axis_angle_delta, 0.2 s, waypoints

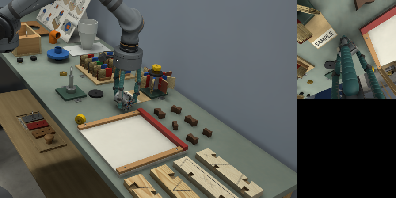R 547 -317 33, 0 0 -100, 17 -99 0, 68. Base. Camera -134 -1292 685, 56 68 -47, 81 -58 12

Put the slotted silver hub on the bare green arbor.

position: 0.0 0.0 0.8; gripper: 6.6
base: 0.0 0.0 0.0
